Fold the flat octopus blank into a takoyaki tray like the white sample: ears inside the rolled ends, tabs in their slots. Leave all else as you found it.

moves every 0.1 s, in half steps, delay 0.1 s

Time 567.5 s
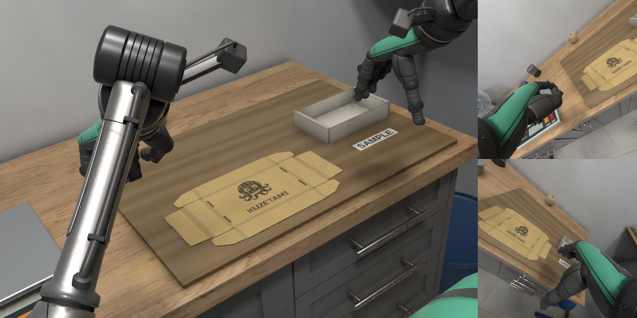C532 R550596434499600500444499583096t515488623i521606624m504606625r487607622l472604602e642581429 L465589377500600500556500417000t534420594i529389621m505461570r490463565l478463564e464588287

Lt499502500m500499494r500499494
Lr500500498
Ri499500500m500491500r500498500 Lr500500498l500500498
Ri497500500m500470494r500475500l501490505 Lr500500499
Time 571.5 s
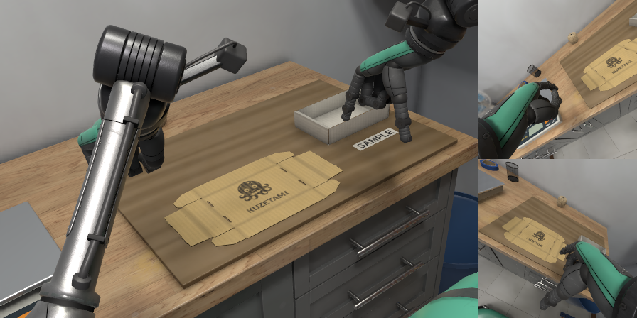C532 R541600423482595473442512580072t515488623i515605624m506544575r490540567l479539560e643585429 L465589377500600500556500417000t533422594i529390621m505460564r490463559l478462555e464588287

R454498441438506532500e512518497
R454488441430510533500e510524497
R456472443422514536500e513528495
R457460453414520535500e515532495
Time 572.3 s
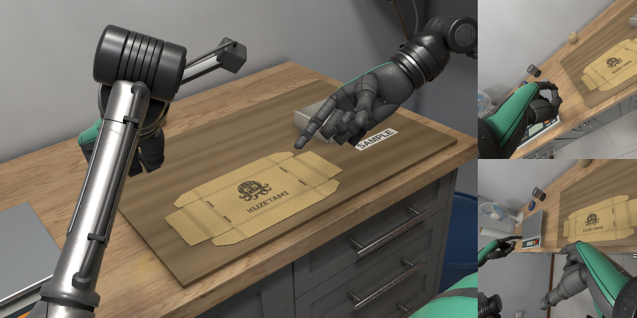C532 R521584404439502421439562549072t515488623i515605624m506544575r490540567l479539560e648596427 L465589377500600500556500417000t533422594i529390621m505460564r490463559l478462555e464588287

R483438583380542530500e515528490
R490448610378544529500e513530489
R497458626378544529500e505528492
R502460635382542534500
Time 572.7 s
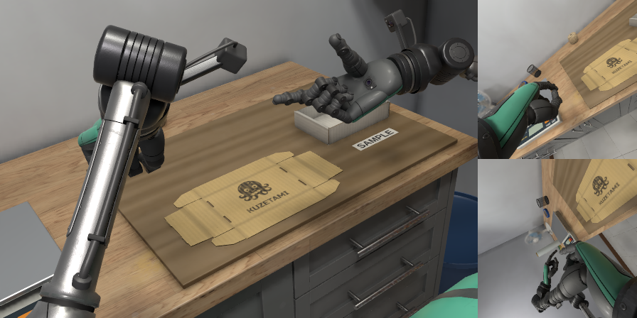C532 R517569424429436471432573506072t515488623i515605624m506544575r490540567l479539560e650601425 L465589377500600500556500417000t533422594i529390621m505460564r490463559l478462555e464588287

R506462633388540536500
R509466626393538541500
R512474614397536543500e457504510
R515490602399534546500e453502509
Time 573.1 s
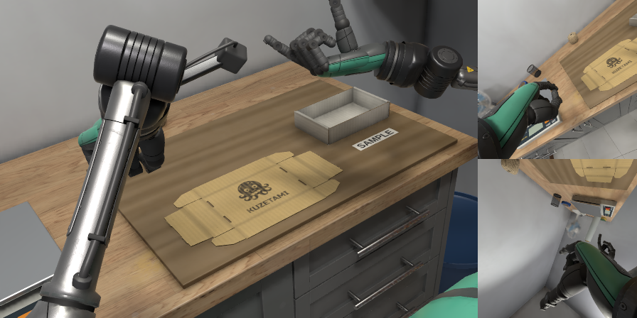C532 R520561454451426547413544478072t515488623i515605624m506544575r490540567l479539560e644604426 L465589377500600500556500417000t533422594i529390621m505460564r490463559l478462555e464588287

R517504590401532546500e451498509
R518522580401532546500e447498508
R515540568399532546500e443494508
R510552555394532547500e439488508
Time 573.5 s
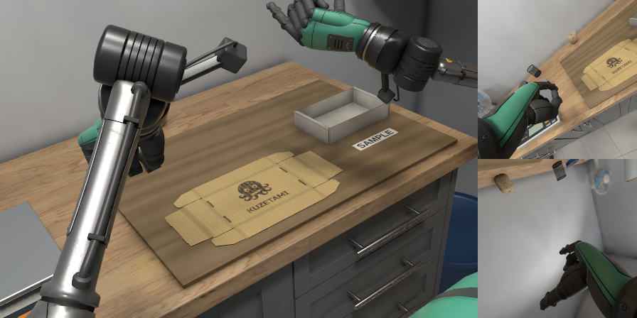C532 R525566475486470594401497485072t515488623i515605624m506544575r490540567l479539560e634603428 L465589377500600500556500417000t533422594i529390621m505460564r490463559l478462555e464588287

R502560536390532549500e435482505
R493564513393532545500e433480503
R485562488399530540500e436478499
R483560470406528532500e444480498
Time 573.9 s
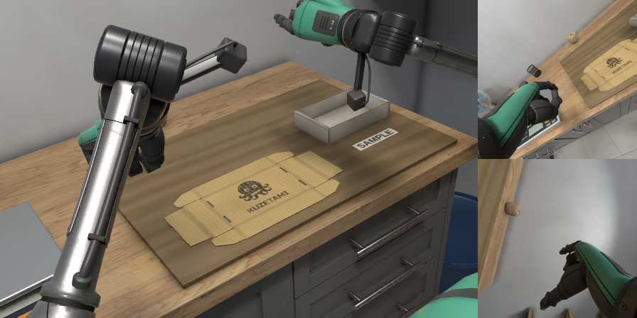C532 R525582481506544589409466523072t515488623i515605624m506544575r490540567l479539560e621599428 L465589377500600500556500417000t533422594i529390621m505460564r490463559l478462555e464588287

R482556458415526525500e450478497
R481558454422524518500e456486493
R481558456430522513500e463492492
R482558460439520510500e469498493
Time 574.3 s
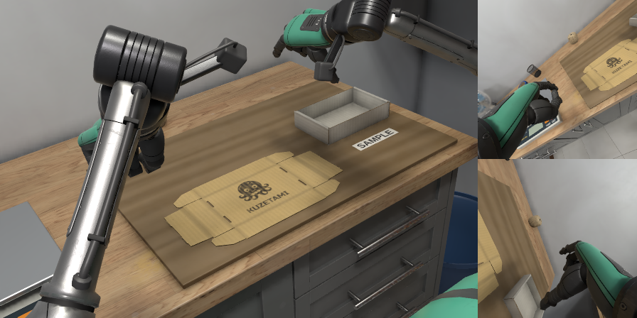C532 R521596471507588546422476557072t515488623i515605624m506544575r490540567l479539560e612596427 L465589377500600500556501417000t533422594i529390621m505460564r490463559l478462555e464588287

R484558464445518508500e476502496
R485552472453516507500e483504494
R486546478461514506500e486504495
R492534483471512505500e490504497
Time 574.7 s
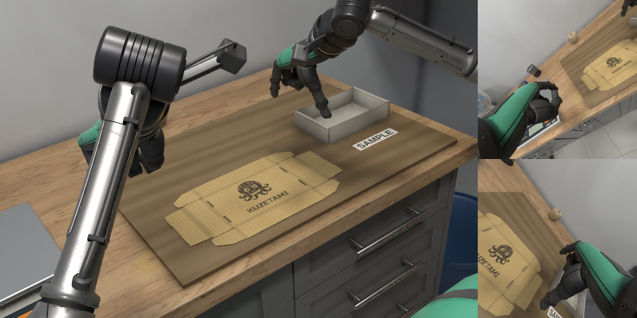C532 R517609462505599509431497572072t515488623i515605624m506544575r490540567l479539560e608597426 L465589377500600500556500417000t533422594i529390621m505460564r490463559l478462555e464588287

R495526487480508502500e494504497
R497514494490504501500
hold
hold
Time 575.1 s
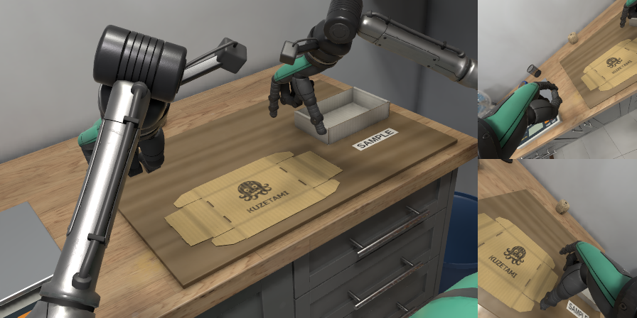C532 R516614460503600496434505575072t515488623i515605624m506544575r490540567l479539560e607598425 L465589377500600500556500417000t533422594i529390621m505460564r490463559l478462555e464588287

R500498500500500500500
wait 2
R478502518493498493500t500505502i500490502 L496526534500508500500
R454510535487498489500t500511502 L495554570500516500500
R448536539489498491500t500508501i500492501 L491572588500520500500
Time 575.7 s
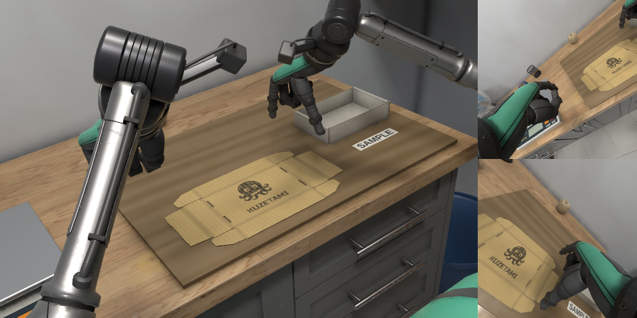C532 R514614462506600493434510575066t515491624i515599625m506544575r490540567l479539560e599594423 L465592382500600500553501415000t533422594i529390621m505460564r490463559l478462555e464590291

R458562536t500507500i500495500 L489572589500520500500
R466574533i500496500 L491570588500520500500
R471568531t500504500i500496500 L493566586502520500500
R482544520t500501500i500499500 L491568586502518500500
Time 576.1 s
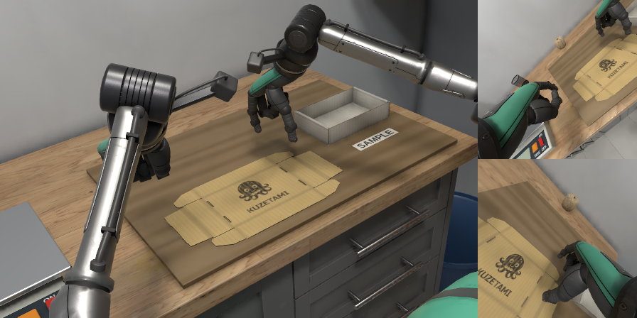C532 R505627469510599488434515573053t515500625i515592626m506544575r490540567l479539560e589593418 L462607400500600499540499408000t533422594i529390621m505460564r490463559l478462555e465596303

R491516507t500509501i500491501m500500498r500501498l500500499 L489570583502518500500
R498502502t500501500i500499500m500500499r500501499 L489572569
Rt500505500i500495500 L486574553
Rt500513499i501487499m500500498r500500498l500501498 L483574543e510520523
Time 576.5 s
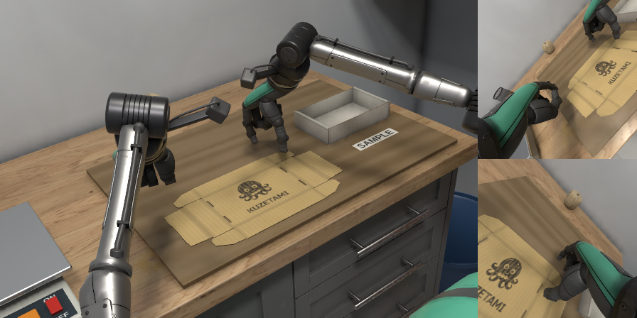C532 R503630471510599489434515574046t515505625i515587626m506544573r490540565l479539559e587593417 L460622416501600499531499405000t533422594i529390621m505460564r490463559l478462555e468602313

Rt499500500i500500499m500500501r500500501l500500501 L486570537
Rt500494499i500508499 L492544523
Rl500500501
hold
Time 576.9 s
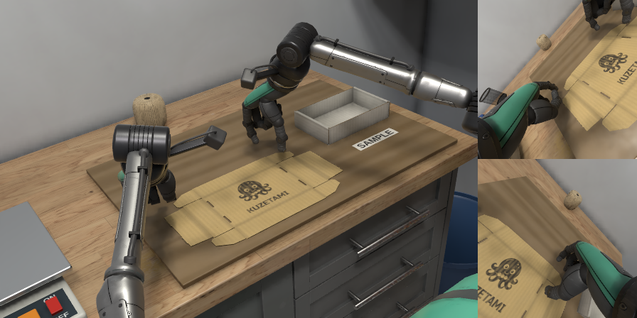C532 R503630471509599489434514574045t515506624i515587625m506544574r490540566l478539560e588593417 L457633422500600500531500405000t533422594i529390621m505460564r490463559l478462555e470604317

Rt500499500
hold
hold
R502520498 L500518500
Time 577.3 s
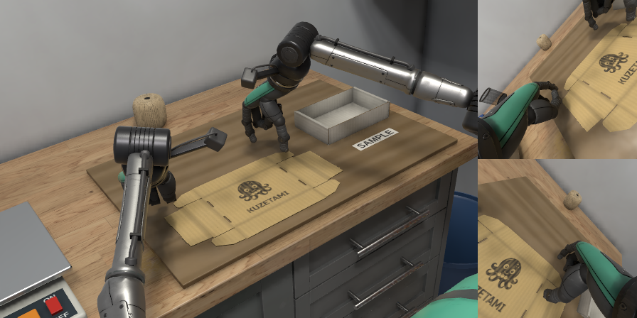C532 R503630471509599489434514574048t515503624i515590625m506544574r490540566l478539559e588593417 L457633422500600500531500405000t533422594i529390621m505460564r490463559l478462555e470604316

R505538494 L502534498500502500500
R507540495 L502538496
R502530496 L504530498
R505518494 L508518499
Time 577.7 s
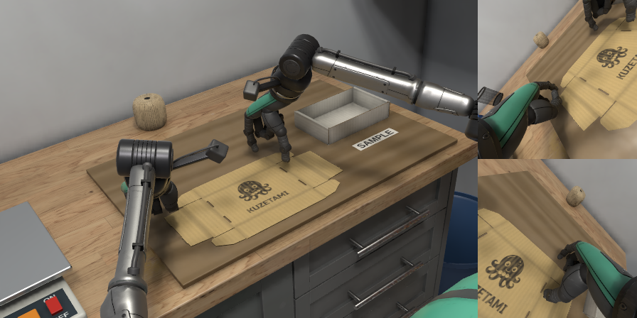C532 R504637470509599489434514574048t515503624i515590625m506544574r490540566l478539559e590598418 L458639422500600500530500405000t533422594i529390621m505460564r490463559l478462555e470607315

R507510491 L512508497
R512504485 L519502496
R516504480e529512513 L525502493
R525504472498502498500i500497501 L528502483498506500500i501502501
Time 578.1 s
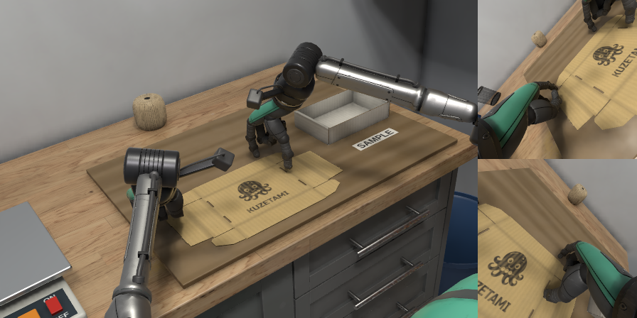C532 R505638468509599490434513574050t515503624i515593624m506544574r490540566l478539559e594601419 L461641421500600501531501405000t533422594i528389621m505460564r490463559l478462555e470608314

R532504467i500495501 L527500471496514500500
R536504464496504498500 L526500465496516500500i501503501
R538504462i501493501 L526500465496518498500
R536504464494504495500i501493501 L526500466496518498500i500504501
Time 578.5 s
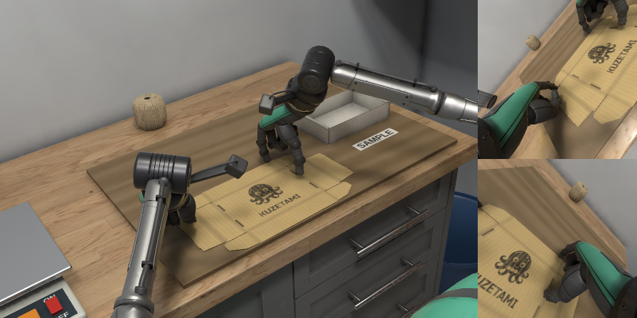C532 R511638461509599490436513575050t515503624i514593625m506544574r490540566l478539559e603606422 L466641416500600499522500403000t533422594i529389621m505460564r490463559l478462555e469608308

R536504464i501493501 L528500467496518500500
R536504464494504495500i500492501 L526500466496516500500i500504501
R536504466 L525500468496516500500i500504502
R529504473i500492500 L521500476
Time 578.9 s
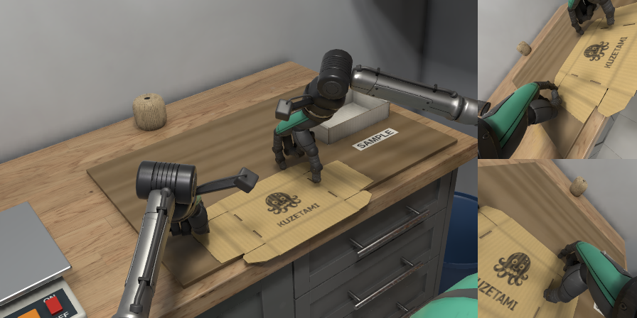C532 R519638453509599488438515577049t515504624i515591625m506544574r490540566l478539559e611609424 L472641408500600498509498400000t533422594i529389621m505460564r490463559l478462555e468608302

R520504482i501493500 L516500484
R509504489 L509502491498502498500
hold
R502504498i501497500 L500502500i501503501
